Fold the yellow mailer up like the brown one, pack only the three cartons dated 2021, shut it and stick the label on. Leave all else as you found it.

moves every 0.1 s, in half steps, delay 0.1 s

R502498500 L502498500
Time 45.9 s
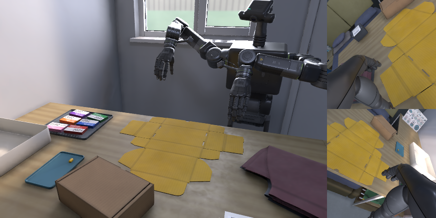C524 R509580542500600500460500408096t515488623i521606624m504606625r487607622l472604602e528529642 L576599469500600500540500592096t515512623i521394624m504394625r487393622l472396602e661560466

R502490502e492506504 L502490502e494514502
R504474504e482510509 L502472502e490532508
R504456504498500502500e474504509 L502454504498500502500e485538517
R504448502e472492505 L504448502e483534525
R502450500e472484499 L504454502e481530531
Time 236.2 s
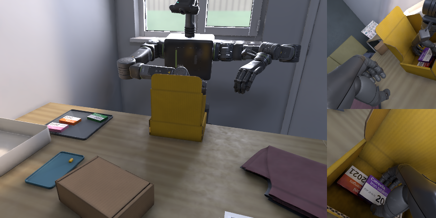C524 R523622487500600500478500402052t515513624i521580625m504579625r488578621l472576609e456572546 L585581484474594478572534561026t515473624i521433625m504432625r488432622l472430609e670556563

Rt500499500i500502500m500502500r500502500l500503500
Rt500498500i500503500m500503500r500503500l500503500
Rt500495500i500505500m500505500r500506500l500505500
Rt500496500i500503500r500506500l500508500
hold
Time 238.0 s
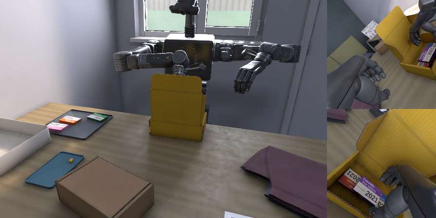C524 R522604495500600500484500401063t515508624i521585625m504586625r488586621l472588609e451563547 L585581484474594478572534561026t515473624i521433625m504432625r488432622l472430609e670556563

R416490563500464500500e397500570
R398494548502462500500e387500588
R394496542502462500500e394502600
R393500536502462500500e404506608
R395500530500462500500e414504613
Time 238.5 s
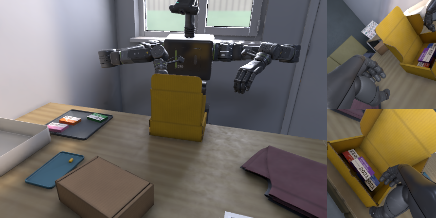C524 R503601510500600500513500401063t515508624i521585625m504586625r488586621l472588609e426563565 L585581484474594478572534561026t515473624i521433625m504432625r488432622l472430609e670556563

R395502522500460500500
R396502512500460500500
R398504504500460500500
R398506500500460500500
R404506492500460500500
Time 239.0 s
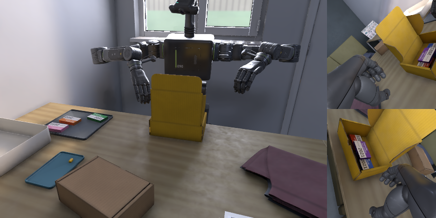C524 R478602515500600500545500411063t515508624i521585625m504586625r488586621l472588609e410564591 L585581484474594478572534561026t515473624i521433625m504432625r488432622l472430609e670556563

R411508479500460500500
R422512457500460500500
R434514439498460502500
R443518422498460502500
R447518414498460502500e541510412
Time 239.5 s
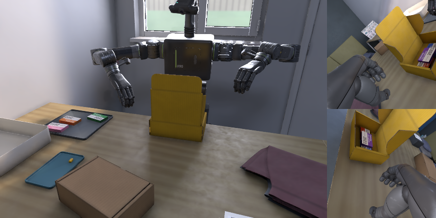C524 R457605507501600500572500430063t515508624i521585625m504586625r488586621l472588609e410567593 L585580484474594478572534561026t515473624i521433625m504432625r488432622l472430609e670556563

R449518414500462502500e552506402
R451516420500464502500e560496404
R466510445498476500500e547498430
hold
R494498498498498502500
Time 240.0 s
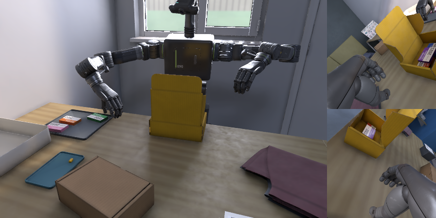C524 R445609487501600500590499455063t515508624i521585625m504586625r488586621l472588609e422568571 L585581484474594478572534561026t515473624i521433625m504432625r488432622l472430609e670556563

hold
hold
Rt502502500i500502500
Rt523512500i501515498m500508501r499503501
Rt548537490i503531492m500524501r498516500l498505498
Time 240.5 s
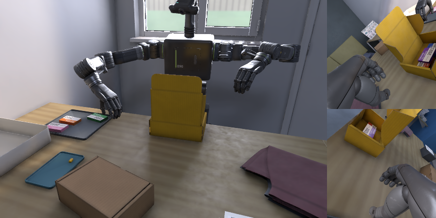C524 R444609487500600500590500456063t517508624i521586625m504586625r488586621l472588609e422568571 L585581484474594478572534561026t515473624i521433625m504432625r488432622l472430609e670556563

Rt553560473i505546480m500546493r497532496l494516493
Rt530574457i505540478m501552481r496544485l490528483
Rt497565457i503527480m501538481r497537482l491527480
Rt483540473r498522486l494517485
R500498502t485518488i501505494m500509492r499511491
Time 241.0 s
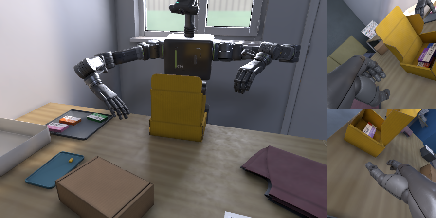C524 R444609487500600500590500456040t573585586i526638603m504642612r484630610l463613595e422568571 L585581484474594478572534561026t515473624i521433625m504432625r488432622l472430609e670556563

Rt492506497m500507493r499507493l499504495
R508502496t496503499r499506494 L488486494502496500500t500503500i500497500m500498500r500498500l500497500
R523512479t497501501 L461460478504488498500
R541522462t498500500r500502498 L436434462506482496500m500498500e451454424
R548528456 L424424453508478494500e439436416
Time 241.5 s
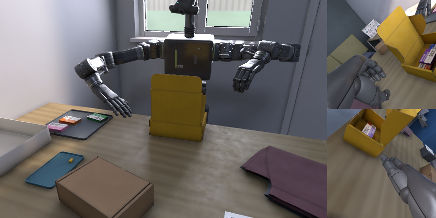C524 R446610486500600500590500456030t556604574i527643597m505654602r482644598l460622585e423568569 L582578483475594478570533563030t515475624i521431625m504431625r488430622l472428609e668554559

R548526456 L422420453508476494500e429432417
R548526458t501500500 L422420455506476494500e419430423
R548522456 L418418457506476494500e409432427
R548526458 L416428461506476494500e403436436
R548524460 L411440463506476496500e396436444
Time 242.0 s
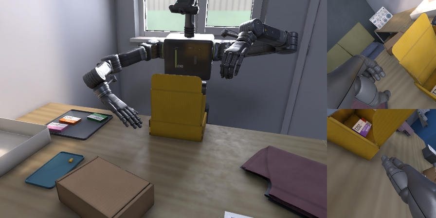C524 R458617474500600500590500456030t556604574i527643597m505654602r482645597l460623585e435570558 L564559471484597481558525578031t515476624i521430625m504430625r488430622l472428609e650538540

R551522466500502500500 L403454470504476496500
R551520474 L397468478504478496500
R551516484 L393484486502478498500
R552512490 L394494490502478498500
R552510496 L394500492502480498500e383474479
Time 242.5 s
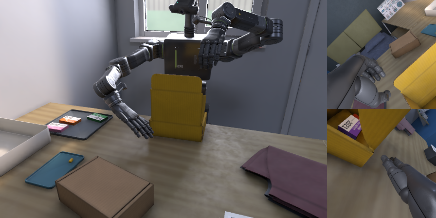C524 R472624465500600501589500455030t556604574i527643597m505654602r482645597l460623585e448573550 L537549463492598483540519590032t515476624i521430625m504430625r488430622l472428609e618524527

R554510496 L396500496502486500500e387480484
R552512496 L406502502500498500500e410494490
R554512496 L416508507500512500500e428506489
R554512496 L426510509498524500500
R546508496 L440508510498526502500
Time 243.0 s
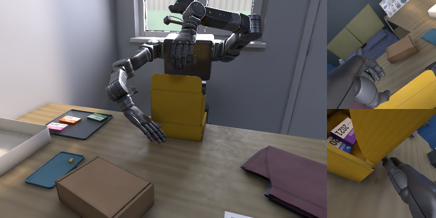C524 R483627464500600501589500455030t556604574i527643597m505654602r482645597l460623585e452574548 L515551462494599485536517592032t515476624i521430625m504430625r488430622l472428609e599521525

R528504499 L466504507
L490498504500506500500
hold
hold
hold
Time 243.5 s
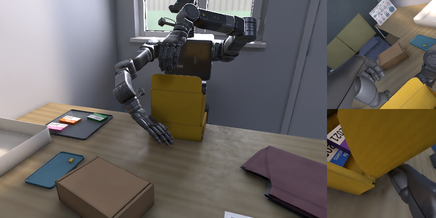C524 R489628463500600500589500455030t556604574i527643597m505654602r482645597l460623585e455575547 L507552464492599485547517587032t515476624i521430625m504430625r488430622l472428609e594523523

hold
R502496502
R504496502 L504498502
hold
hold
hold
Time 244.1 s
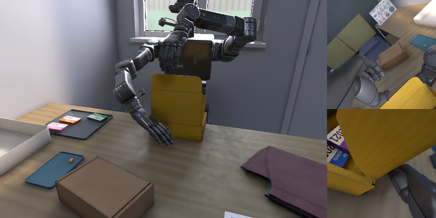C524 R489628463500600500589500455030t556604574i527643597m505654602r482645597l460623585e456575547 L508552463492599485547517587032t515476624i521430625m504430625r488430622l472428609e595524523

R502496508 L505514514498500502500
R505498514 L509532522494502504500
R505498518 L511552522492502504500
R507498516 L507558514490500504500e528516495
R504498512 L502562510490500504500e524522493
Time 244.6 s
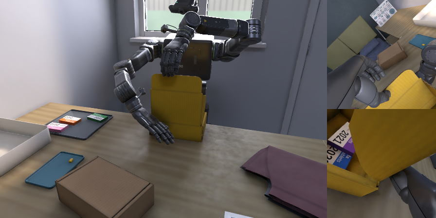C524 R490628465500600500589500455030t556604574i527643597m505654602r482645597l460623585e453576548 L509559466489598481547521586032t515476624i521430625m504430625r488430622l472428609e600525522

L502560506488500506500e522526491
L504546504480500511500
L504530506469500517500
L504514508465500519500
L504504510463500521500
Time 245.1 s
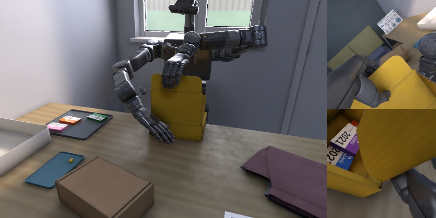C524 R490628466500600500589500455030t556604574i527643597m505654602r482645597l460623585e451576549 L509571467480591465544540580032t515476624i521430625m504430625r488430622l472428609e606531521

L504502512463500521500
L504500512463500521500
L504500512463500519500e518548491
L504498512461500520500e512550492
L505500514461500522500e508556492
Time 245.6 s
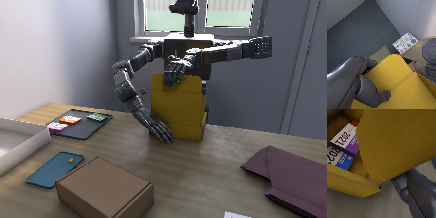C524 R491628466500600500589500455030t556604574i527643597m505654602r482645597l460623585e451576549 L510571468465569437533572561033t515477624i521430625m504430625r488430622l472428609e613544518

L505502514461500522500t500499500e504562492
L502504512461500522500e500560492
L502506510465500519500i499502500
L500504506476500513500t501497500
L500502502i500501500r500501500
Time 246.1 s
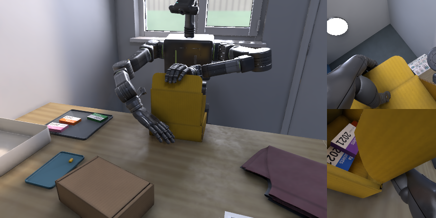C524 R491628466500600500589500455030t555604574i527643597m505654602r482645597l460623585e451576549 L510570471456544422520590539035t514478624i521428625m504430625r488430622l472427609e614555517

Lt502493499i500503500m500501500r500504500
Lt502488498i500505499m500502499l500501500
hold
L498502494490500504500t502491498i500503499m500500499r499500500l500499500
L495504486478500511500t501502500i500496500m500493501r499492500l500494501
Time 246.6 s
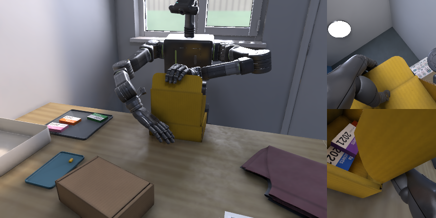C524 R490628466500600500589500455029t555604574i527643597m505654602r482645597l460623585e451576549 L510570471455542421519591537030t515475624i521429625m504432624r488434622l472427609e614557517

Rt502499500 L495508484471500515500t500513500i500488500m500485501r500488500l500490501
L498514488467500517500t500516500i500486500m500484501r500483500l500490500
Rt504499499 L500522500472500513500t501518500i500488500r500487500l501494500e482540499
L502526508t500515500i500495500l502498500
Rt504499499 L505526514496500504500t500511500l501500500
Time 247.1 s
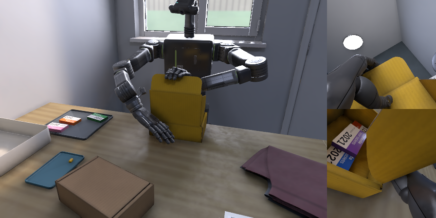C524 R490628466500600501589500455029t554604574i527643597m505654602r482645597l460623585e452576549 L509571469452518414509598516061t515490624i521414625m504415625r487416622l472409608e611566516

Rt504499500 L505528516
Rt505498500 L505532516t500498500i500502500
L505530516t500495500i500503501l500509503
L505528518l500509503
Rt506498500 L505524518t500497500l500509503
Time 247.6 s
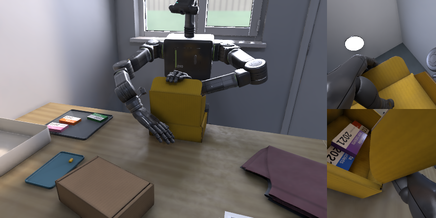C524 R490628465500600501589500454029t554605574i527643597m505654602r482645597l460623585e452576549 L511576473451517414509598515065t515494624i521414625m504415625r487414622l473407607e612569517

L505522516
L505520514l500507502
Rt506498500 L502520512i500499499e496508500
Rt503499500 L502518512
Rt504498500 L502516508i500499500
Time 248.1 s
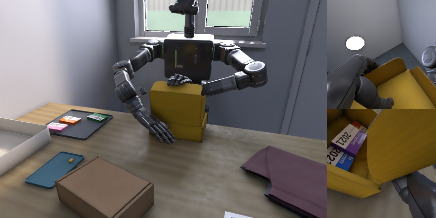C524 R491628466500600501589500454030t556604574i527643597m505654602r482645597l460623585e452576549 L512581477451517414508598515063t515493624i521415625m504415625r487414622l473413609e612572517

hold
L500504500l500502501
hold
hold
Rt504499500 Ll500501500
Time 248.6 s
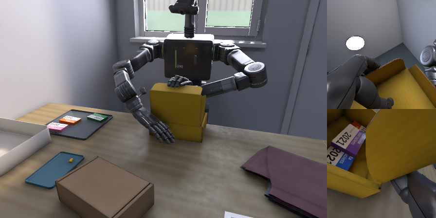C524 R491628466500600501589500454030t555604574i527643597m505654602r482645597l460623585e452576549 L512582478451517414508599515063t515492624i521414626m504415625r487414622l472413610e612573517

Ll500503501
L500506502502500498500l500502500
Rt504498500 L504514508504502498500l500501500
L507522516506502496500l501505501
L507524522508502496500l500498499
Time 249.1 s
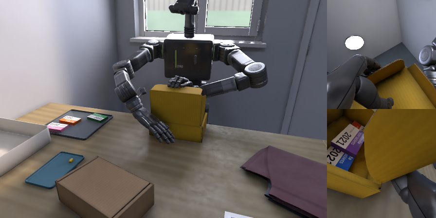C524 R491628466500600501589500454030t555604574i527643597m505654602r482645597l460623585e452576549 L512583479451519415509598516063t515492624i521414626m504415625r487414622l473416611e613573518

Rt504499500 L507522524510500494500
Rt506498500 L507524524512500494500l499495498e504502502
L505520518l499495498
Rt504499499 L502514508506500496500i500503499m500504500r501502500l499495498
Lm500505500r501503500
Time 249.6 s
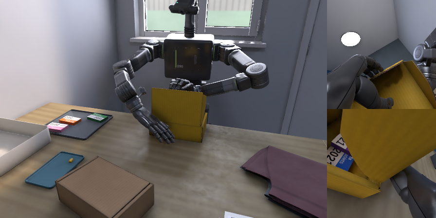C524 R491628466500600501589500454030t556604575i527643597m505654602r482645597l460623585e452576549 L514588485451525417512597522066t515492624i521412626m504411625r487411622l473416611e615574518

Li500504500m500506500r501504500l500500499
hold
Rt503499500 L498500500t500496500m500502500r500501500l499496499
L500474500510498494500t500494500i500501500m500501500r500499500l498500498
L500444500518496489500m500499500l498503498e508452496
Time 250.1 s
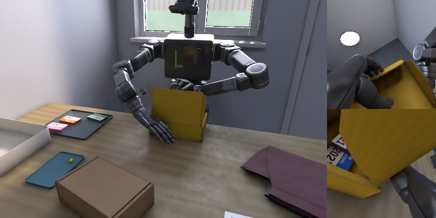C524 R491628466500600501589500455030t556604574i527643597m505654602r482645597l460623585e452576549 L514588485451527417513596523063t515491624i521414625m504411625r488412622l474416611e615574518

Rt503498500 L502418506525494485500t500495500l499506499e510426496
L502412512529492483500t500496500i500501500l500502499e506416496
Rt500499500 L505414516533492483500t500496500l500498500e504416500
Rt501500500 L505426514535492481500t499500500i500501500m500501500l500495500e502418502
Rt500500501 L504436512535494481500t500492499i500506500m500503499r500501500l500496500e498424506
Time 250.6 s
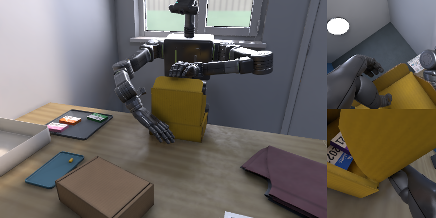C524 R490628466500600500589500455031t558602574i527643597m505654602r482645597l460623585e451576549 L515570486460551424522586546057t515484624i521415625m504410625r488411622l473419609e617558517

Rt497501500 L504450510537494483500t499500500i500503500m500502500r500502500l500503500e492432508
Rt497501500 L502458504537492483500t500499500i500505500m500507500r500507500e488436508
L500462496537492483500i500505500m500511500r500512500
L498468488537492483500m500511500l500502500
L497470480537492485500i500504500m500505500r500505500
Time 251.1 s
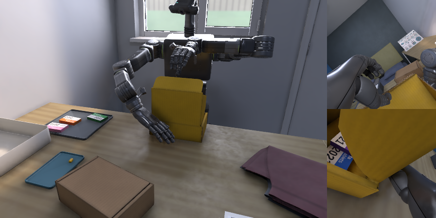C524 R491628466500600500589500455030t555604574i527643597m505654602r482645597l460623585e451576549 L516560487474577442531564571047t515482624i521422625m504420625r488420622l473421609e615541519

L495474474538492487500t500495500i500503500r500502500
L495478470538492487500t501481497i500510499m500503499
L493486466538492487500t500498500i500502500m500502500
L493492464538492487500t500505500i500498500m500501500e458482500
L493498462536492487500e456486500
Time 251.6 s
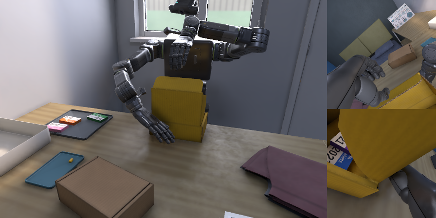C524 R491628466500600500589500455030t555604574i527643597m505654602r482645597l460623585e451576549 L515556481488594468531534589031t515473623i521429625m504425625r488424622l473422609e608534520

L492502458538492487500t500506501e450490500
L492508456538494489500
L492506458534494491500
L497504476522496493500
L500500492
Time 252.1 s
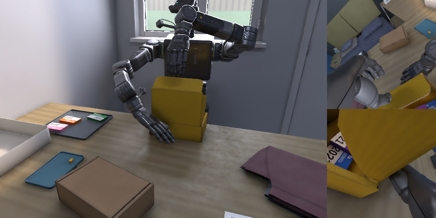C524 R490628466500600500589500455030t555604574i527643597m505654602r482645597l460623585e451576549 L513557471499600499528502596043t515482625i521424625m504425625r488424622l473422609e595532520

hold
hold
hold
R500498506500504500500 L502520504
R500498512500508500500 L502542508
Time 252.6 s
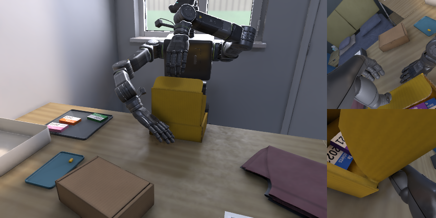C524 R490628466500600500589500455030t555604574i527643597m505654602r482645597l460623585e451576549 L513557471500600500528500596043t515482625i521424625m504425625r488424622l473422609e592532520

Re482496509 L505554516500502500500
L507550522
R500496502 L511546530
L513540536e526514497
L514540541e524514497
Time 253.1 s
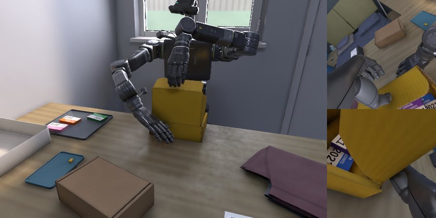C524 R490628467500600500588500452030t555604574i527643597m505654602r482645597l460623585e448576550 L515571477500600500529500596043t515482625i521424625m504425625r488424622l473422609e598538518

L512542542498500500500e524516497
L512552540494500502500e528520497
L511556538488500504500e528524497
L514556540482500505500t500501500
L516556545474500507500
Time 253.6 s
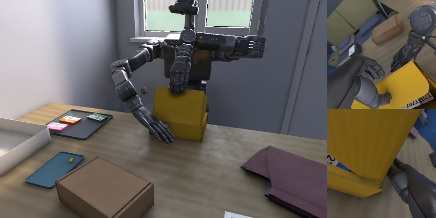C524 R490628467500600500588500452030t555604574i527643597m505654602r482645597l460623585e448576550 L517581485498600495528506596043t515482624i521424625m504425625r488424622l473422609e604541517

L516558543470500509500
L514562543470500509500
L512562540472500507500t500496500m500502500l500504500
L509554534474500507500t501490499i500506500m500504500
L507544526476500507500t501488498
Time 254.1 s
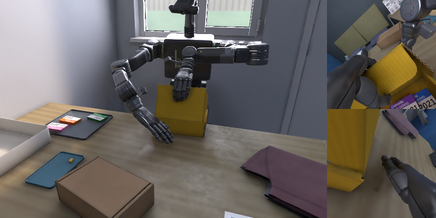C524 R490628467500600500588500452030t555604574i527643597m505654602r482645597l460623585e448576550 L520594494491595471527531591047t515484625i521421625m504422625r488423622l473424609e609549517

L505536520480500507500t501489498i500507499m500504499r500502499l500501500e496524496
L505538520484500505500t500491499i500508499m500505499
L505542522486500505500t499493499r500502500
L507544522492500504500t500496500i500506500m500503500r500501500
L507540518t500499500i500505500m501503500r500500501
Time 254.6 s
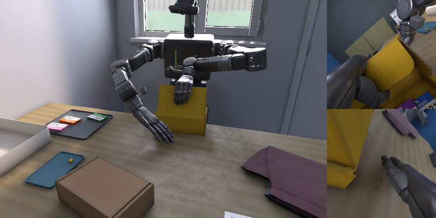C524 R490628467500600500588500452030t555604574i527643597m505654602r482645597l460623585e448576550 L521600498486588455526547584037t516475623i521422625m503423625r488424621l472425609e608554516

L504534512t500501500r500501500
Lt499500500i500506499m500504499r500501500
Lt499496499r500501500
L502508504504500498500t500490498i499509499m500506499
Lt500485497i499511499m500507499
